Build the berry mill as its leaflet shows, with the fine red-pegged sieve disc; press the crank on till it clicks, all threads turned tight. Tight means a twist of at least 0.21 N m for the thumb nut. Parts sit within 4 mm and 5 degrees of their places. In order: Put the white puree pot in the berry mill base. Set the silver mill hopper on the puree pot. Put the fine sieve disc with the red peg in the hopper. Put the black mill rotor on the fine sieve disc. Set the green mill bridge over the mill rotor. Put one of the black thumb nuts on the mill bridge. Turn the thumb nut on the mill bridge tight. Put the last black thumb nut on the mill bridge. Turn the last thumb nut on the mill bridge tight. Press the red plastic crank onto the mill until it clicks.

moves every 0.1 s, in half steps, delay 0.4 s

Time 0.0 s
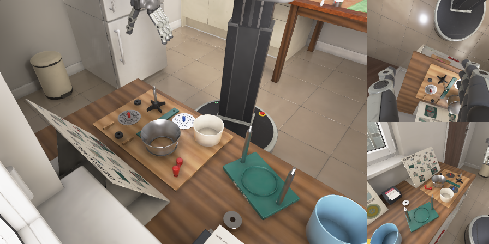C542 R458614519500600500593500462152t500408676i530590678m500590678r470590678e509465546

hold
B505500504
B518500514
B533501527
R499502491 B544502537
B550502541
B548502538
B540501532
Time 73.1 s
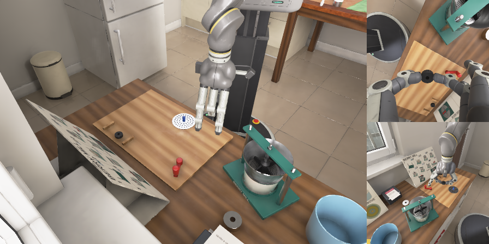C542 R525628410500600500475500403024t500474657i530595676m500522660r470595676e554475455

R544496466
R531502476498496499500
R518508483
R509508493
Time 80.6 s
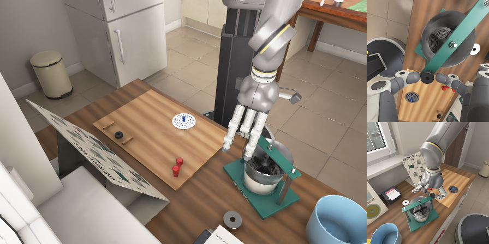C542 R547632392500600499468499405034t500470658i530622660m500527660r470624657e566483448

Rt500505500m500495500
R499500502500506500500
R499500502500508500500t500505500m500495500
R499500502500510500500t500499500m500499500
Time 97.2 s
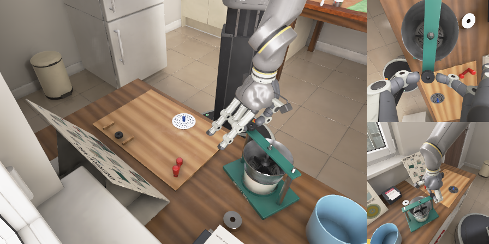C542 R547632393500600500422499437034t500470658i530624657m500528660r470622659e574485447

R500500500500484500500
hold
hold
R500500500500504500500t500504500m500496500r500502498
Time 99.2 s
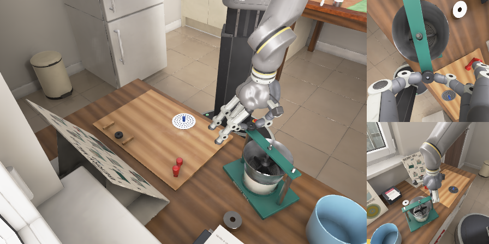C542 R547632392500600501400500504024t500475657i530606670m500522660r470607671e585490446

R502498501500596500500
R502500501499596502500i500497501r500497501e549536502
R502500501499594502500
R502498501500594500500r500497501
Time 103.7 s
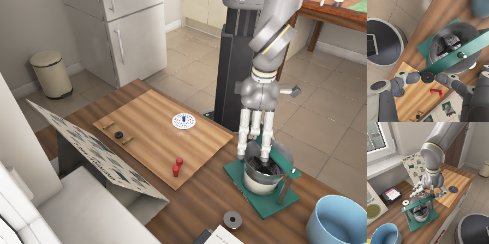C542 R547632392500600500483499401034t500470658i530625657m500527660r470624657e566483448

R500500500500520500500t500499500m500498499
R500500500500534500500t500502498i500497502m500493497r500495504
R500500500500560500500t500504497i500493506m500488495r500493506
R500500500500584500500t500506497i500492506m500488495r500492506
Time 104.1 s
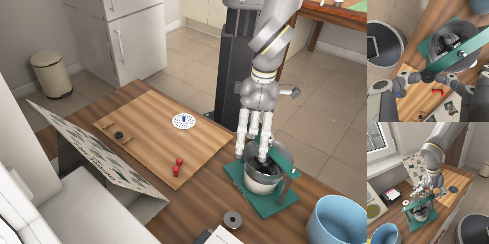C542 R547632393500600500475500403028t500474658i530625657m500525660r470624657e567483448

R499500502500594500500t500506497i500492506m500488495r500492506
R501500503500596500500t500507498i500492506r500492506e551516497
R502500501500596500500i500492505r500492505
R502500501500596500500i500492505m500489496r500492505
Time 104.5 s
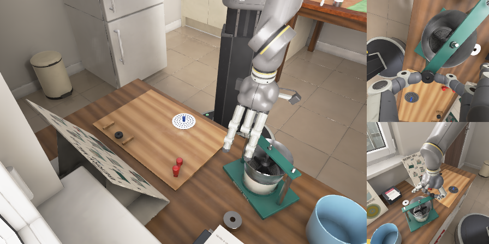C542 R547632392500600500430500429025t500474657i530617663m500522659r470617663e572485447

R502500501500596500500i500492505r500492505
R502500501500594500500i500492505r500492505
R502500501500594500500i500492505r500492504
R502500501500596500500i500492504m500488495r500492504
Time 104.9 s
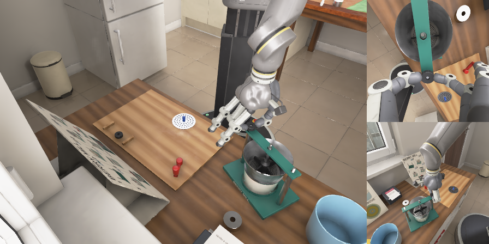C542 R547632392500600500400500496024t500475657i530608669m500522660r470608669e583489446

R502500501499596502500r500493504
R502500501499594502500
R502500501500594500500i500497501
R502500501500596500500e545538501
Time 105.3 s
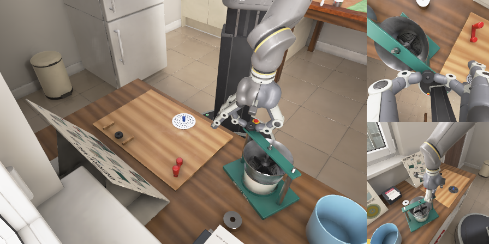C542 R547632392500600500418500557024t500475657i530600674m500523660r470599674e592494446

R500500500500596500500
R502500501500594500500
R502500501500594500500
R502500501500588500500
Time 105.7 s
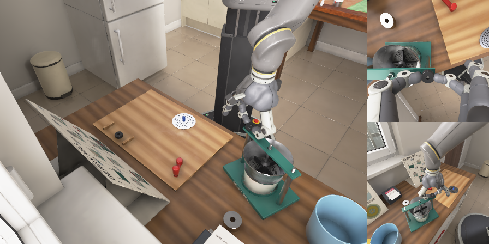C542 R547632393500600500488500599024t500475658i530595676m500522660r470595676e602501446

R501500498500554500500
R501500498500518500500
hold
hold
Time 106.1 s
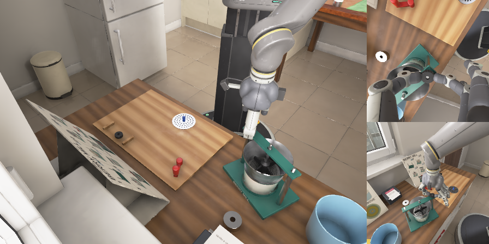C542 R547632393501600500548500588024t500475658i530595676m500522660r470595676e609509447

R500500500499496502500t500505498m500491497
R500500500499492502500t500502499m500497499
R500500500502482501500t500499500m500501500
R500500500502470501500t500498500m500502500
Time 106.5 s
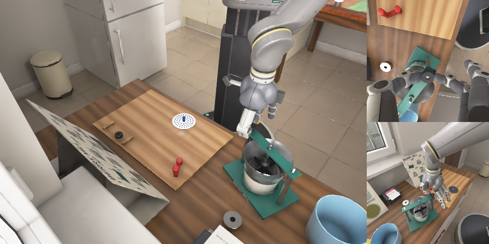C542 R547632393501600500555500583024t500475658i530595676m500522660r470595676e610510447

R500500500500440500500t500497500m500503500
R500500500500414500500t500496500m500503500
R497500501500404500500
R498500499500402500500t500498500i500509496r500508496e466466499
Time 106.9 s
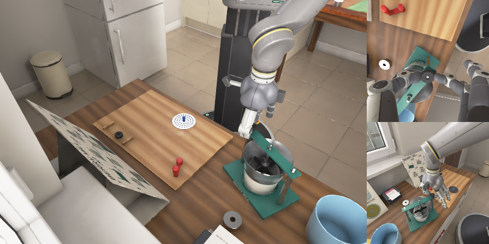C542 R547632392500600500544500590027t500473658i530595676m500524660r470595676e609509447

R500498500500402500500i500519490r500517491
R502498501500402500500i500520488r500517490
R499500502500402500500i500516489r500516490
R497500501500402500500i500513490r500512491
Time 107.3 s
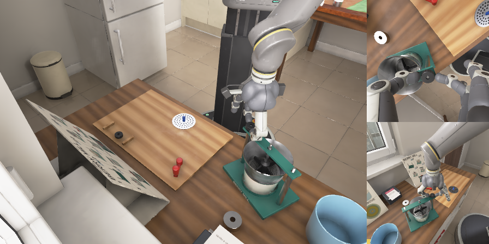C542 R547632392500600500475500597033t500470658i530596675m500527660r470596676e602501446

R500500500500402500500t500501500i500509493r500511491
R500498500500404500500i500506495r500508493
R500498500500404500500
R500500500500404500500
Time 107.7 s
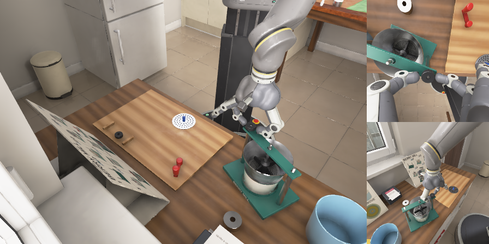C542 R547632392500600500410500544034t500470658i530620661m500527660r470618663e592493446

R500500500500404500500i500501499
R499500502502404501500
R499498502503402499500e461488501
R500500500501402498500
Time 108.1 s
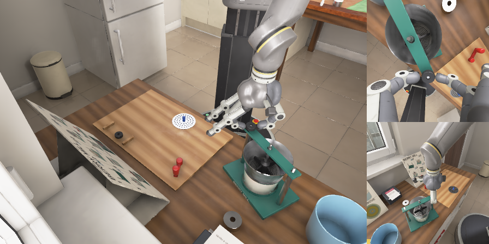C542 R547632392499600499405499470033t500470658i530624657m500527660r470624657e582488447

R498500499500404500500
R497500501500412500500
R500500500500446500500
R502500501500482500500
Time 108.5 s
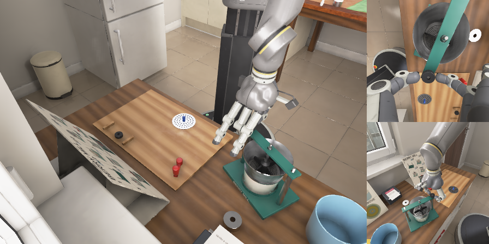C542 R547632392500600500452500412033t500470658i530625657m500527660r470624657e572485447

hold
hold
R500498500500506500500t500504500m500495499
R500500500500508500500t500505500
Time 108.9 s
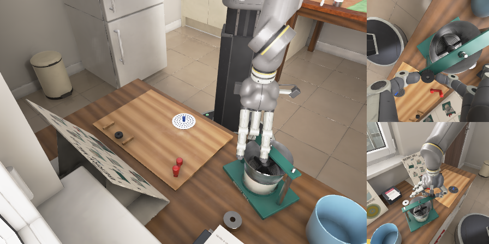C542 R547632392500600500485500401033t500470658i530625657m500527660r470624657e566483448

R500500500500506500500m500495500
R500500500500508500500t500504500m500501500
R500500500500520500500t500500499i500499501m500496498r500499501
R500500500500536500500t500503498i500493506m500492496r500493506
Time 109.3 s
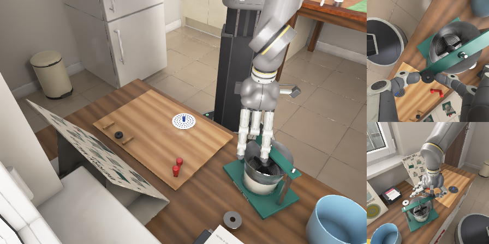C542 R547632392500600500482500402028t500473658i530625657m500524660r470624657e567483448

R500500500500562500500t500505497m500487494
R500500500500584500500i500492506m500489495r500492506
R501500503500594500500t500506497i500492506m500488495r500492506
R501498503500596500500i500492506r500492506
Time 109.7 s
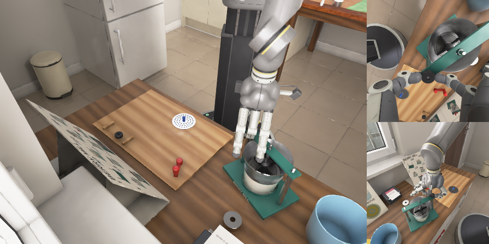C542 R547632392500600500460500408026t500474657i530621660m500523660r470621660e569484448

R501498503500596500500i500492505r500492505
R501500503500594500500i500492505r500492505
R502498501500594500500t500506498i500492505r500492505e550522499
R502498501500596500500i500492505r500492505
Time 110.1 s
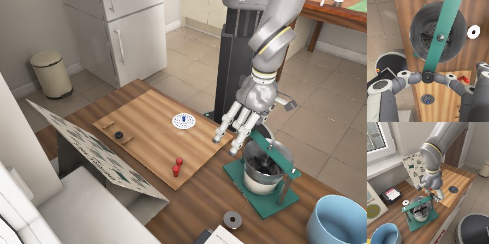C542 R547632392500600500409500458025t500475657i530612667m500523659r470612667e578486447

R502500501499596502500i500492505r500492505
R501500503499594502500
R504498501500594500500
R504500501500596500500
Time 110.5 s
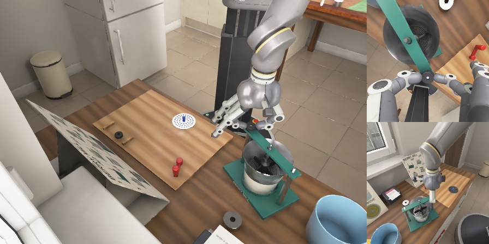C542 R547632392500600501402500522025t500475657i530604672m500523660r470604672e588491446

R502500501499596502500
R502498501499594502500
R504500501500594500500
R502500501500596500500r500501499
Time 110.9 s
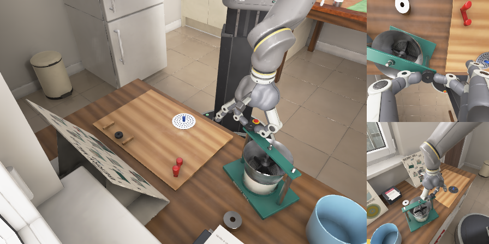C542 R546632392500600501443500582024t500475657i530598675m500523660r470598676e597498446

R503500499500596500500
R504500500500588500500
R503498499500554500500r500498500
hold
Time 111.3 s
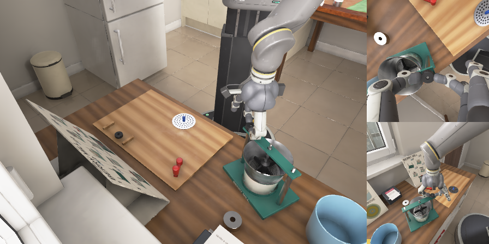C542 R546632393500600500514500599024t500475658i530598675m500522660r470598676e606505446

Rr500497501
hold
R500500500500500500500
hold
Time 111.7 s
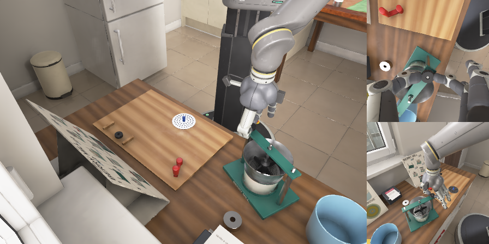C542 R547632393500600500554500584024t500475658i530598675m500522660r470597675e610510447

hold
hold
R503500499500494500500t500505498m500490496
R503498499500490500500t500502499m500496498
R503498499500482500500t500499500m500501500
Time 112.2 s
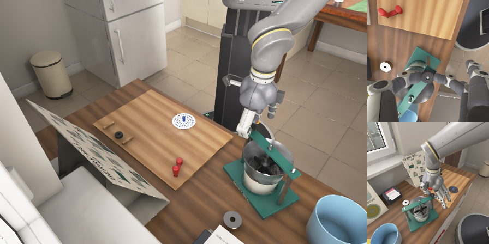C542 R546632393500600500555500584024t500475658i530598675m500522660r470595676e610510447

R503500499500470500500t500498500m500502500
R502500501502442501500t500497500m500503500
R499500502502416501500t500496500m500503500
R499500502500404500500
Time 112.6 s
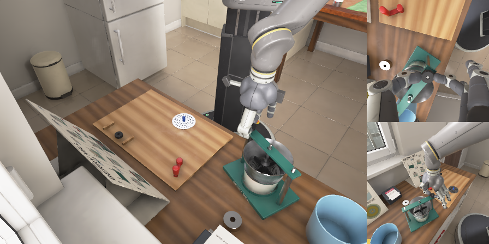C542 R547632392500600500549500587026t500474658i530598675m500523660r470595676e609509447

R498498499500402500500t500498500i500505497r500505497
R500498500500404500500i500515491r500516491
R500500500500404500500i500520487r500517491
R500500500500404500500i500518487r500521487
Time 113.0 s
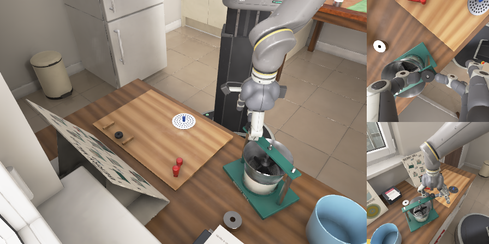C542 R547632393500600500483500599033t500470658i530598675m500527660r470595676e603502446

R500500500500404500500i500512491r500515489
R500500500500406500500i500508494r500510492e461474501
R499498502501406498500r500505495
R499498502501404498500i500502498r500503497
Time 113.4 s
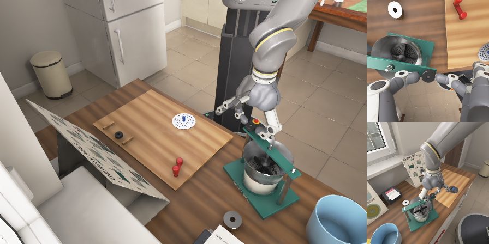C542 R547632392499600500420499560034t500470657i530618662m500527660r470617664e594495446

R498500499500404500500
R500500500500404500500i500502498
R500500500500404500500i500503497
R499498502500406500500
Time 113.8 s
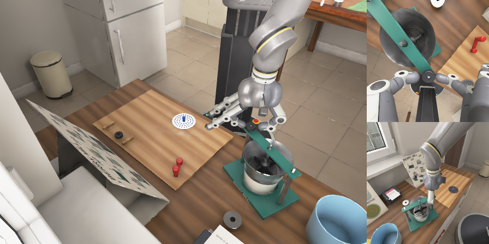C542 R547632393500600500400500499034t500470658i530623659m500527660r470623658e584489447

R499500502501406498500
R500500500501404498500e461490501
R500500500500412500500
R500500500500446500500
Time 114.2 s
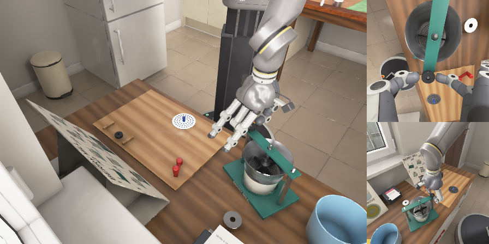C542 R547632393499600500427499431034t500470658i530622659m500527660r470624657e574485447

hold
hold
hold
R500500500500504500500t500505500i500503498m500495500
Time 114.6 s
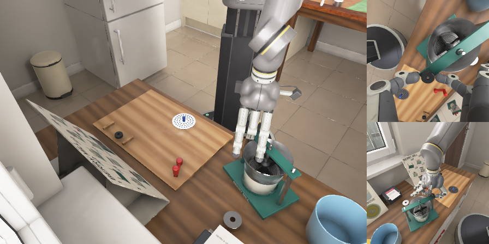C542 R547632392500600500480500402034t500470658i530622659m500527660r470624657e567483448

R500500500500506500500
R500500500500508500500t500505500m500495500
R499500502500510500500t500500501m500500499
R499500502500520500500t500500499i500499501m500495498r500499501
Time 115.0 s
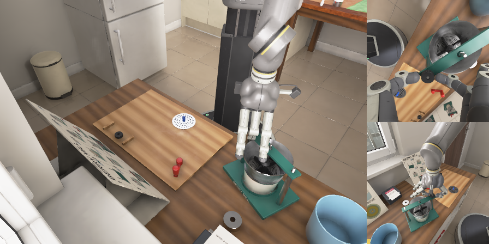C542 R547632392500600500480500402033t500470658i530623659m500526660r470624657e567483448

R500500500500534500500t500503498i500493506m500491496r500495504
R500500500500556500500t500506496m500487494r500493506
R499500502500578500500t500505497i500492506m500489495r500492506
R499500502500588500500t500506498i500492506m500488495r500492506
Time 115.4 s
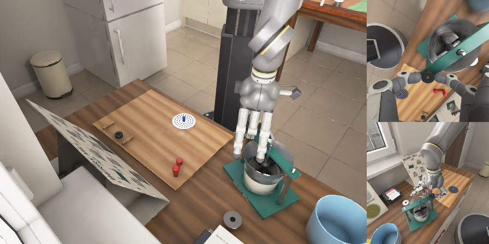C542 R547632392500600500470500405028t500473658i530624657m500524660r470624657e568483448

R501498503500588500500i500492506r500492506
R501498503500588500500i500492505r500492505
R501500503500590500500i500492505r500492505
R501500503500588500500i500492505r500492505
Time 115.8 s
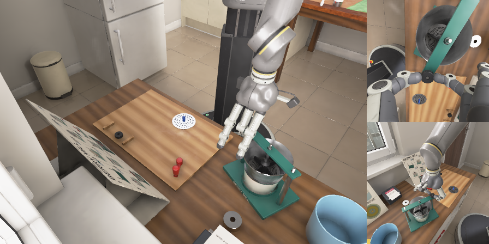C542 R547632392500600500425500434024t500474657i530615664m500522659r470616664e575485447

R502500501499588502500i500492505r500492505
R502500501499588502500i500492505r500492504
R502500501500588500500i500494503r500491504
R502500501500582500500
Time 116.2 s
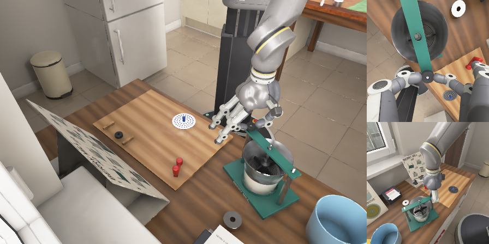C542 R546632392500600500400500496024t500475657i530606671m500522660r470606670e583489446

R502500501500574500500e542526502
R502500501500572500500i500498501r500498502
R502500501500566500500
R503498499499540502500
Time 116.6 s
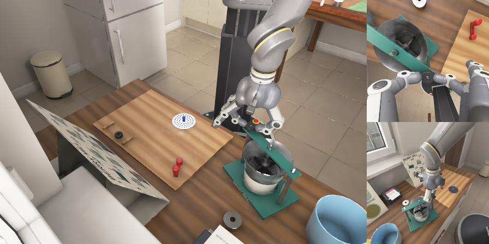C542 R546632392500600500419500559024t500475657i530598675m500522660r470597675e592494446

R503500499499514502500
hold
hold
R501500498500502500500t500507497i500500499m500485493r500501499
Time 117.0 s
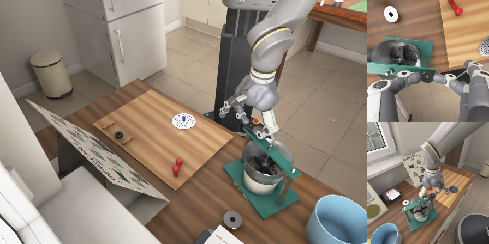C542 R547632393500600500454500589024t500475657i530596676m500522660r470595677e599499446

R501500498500508500500t500512495i500502499m500478488r500503498
R501500498500524500500t500515493i500501499m500475485r500502499
R501500498500538500500t500516493m500473485r500501500
R501500498500544500500i500498501r500499501
R501500498500546500500r500498501
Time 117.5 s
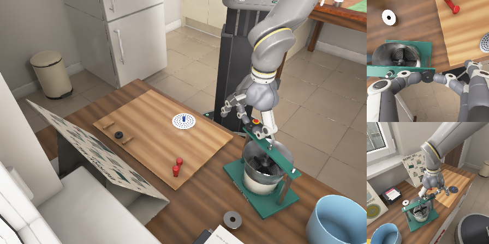C542 R546632393500600500456500590024t500475657i530595676m500522660r470595676e599499446

R500500500500546500500
R500500500500546500500
R500500500500548500500
R501500498500544500500
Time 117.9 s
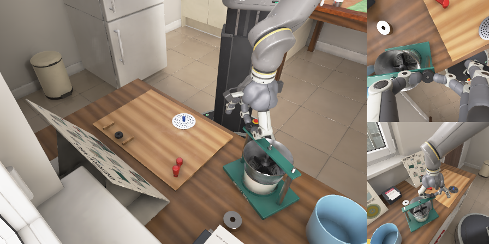C542 R546632393500600500482500598023t500476657i530596676m500522660r470596676e603502446

R501500498500528500500
hold
hold
R505500498t500511495m500478489
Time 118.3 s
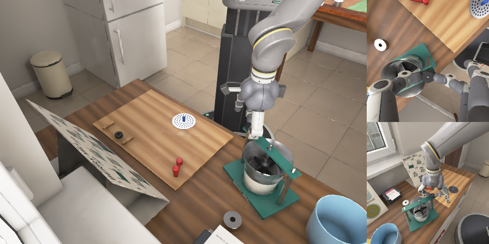C542 R546632393500600500517500599023t500476657i530595676m500522660r470595676e606506447

Rt500504499m500492497
R505498498t500499500m500501500
Rt500498500m500502500
Rt500496499m500502499
Rt500496500m500503499
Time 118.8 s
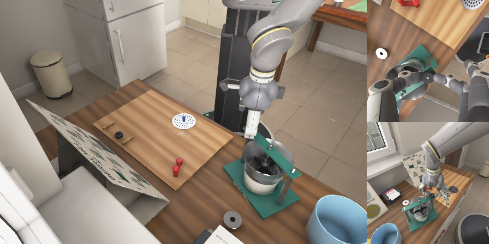C542 R546632393500600499525501597024t500476657i530595676m500523661r470595676e607506447

Rt500493501i500514492m500506499r500515492
Rt500496501i500517491m500505500r500520488
Rt500499500i500520488m500501500r500521487
R499490502t500498500i500516489m500501500r500516489
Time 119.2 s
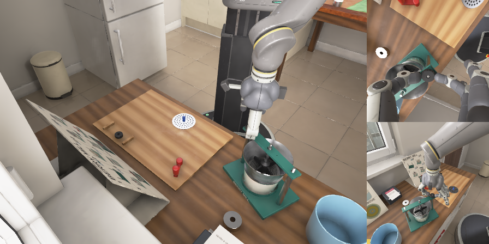C542 R547632392500600500525500597030t500473657i530595676m500526660r470595676e607506447

R497476501i500513490r500511491
R485468505r500507494
R466470510i500505496
R438482516501498498500
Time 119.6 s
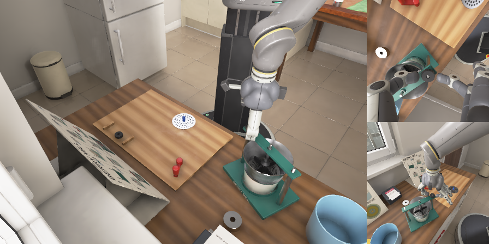C542 R547630392500600500525500597038t500469657i530618663m500530660r470619662e607505447

R416498522
R405510526500498500500i500501499
R404516528500496500500
R407520527500496500500e438516473
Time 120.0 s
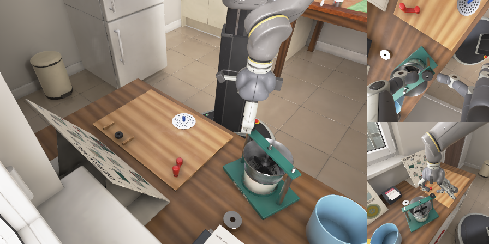C542 R536625395500600500524500597039t500468658i530624658m500530660r470624657e602501447

R408522525
R408524525499498502500
R409526528
R409528528500498500500
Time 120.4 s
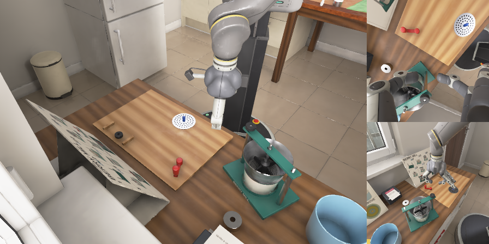C542 R515629401501600500522500598040t500467658i530623658m500530660r470624657e588503440

R410528526500496500500
R410528526
R410530526499498502500
R410532524
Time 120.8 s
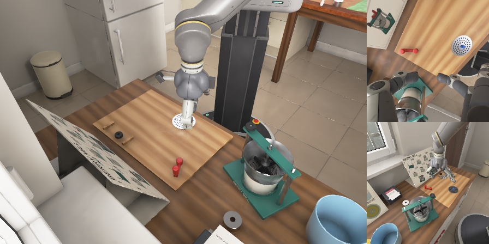C542 R497634407500600500520500598040t500467658i530623658m500530660r470624657e571507436

R410532524500498500500
R410532526
R410534526497496501500
R412538527
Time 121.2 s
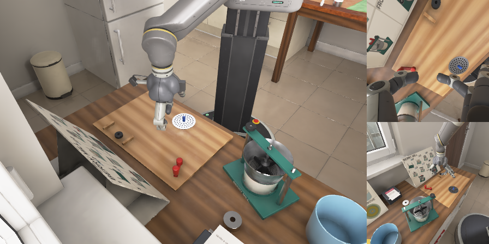C542 R475642413500600501518499598040t500467658i530623658m500530660r470624657e554514434

R414538526499498502500
R419538524499498502500e431552515
R425538521499498502500e439552518
R437536518499498502500e447546520
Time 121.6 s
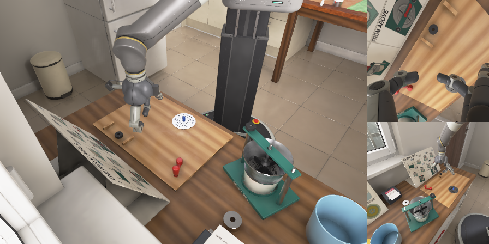C542 R457649418501600500516500599040t500467658i530623658m500530660r470624657e535523435

R452532513
R471524508
R485518505
R493510501
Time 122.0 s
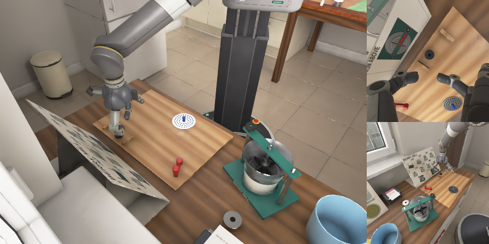C542 R440658423501600501514499599040t500467658i530623658m500530660r470624657e521535439

hold
hold
hold
R500510500500498500500
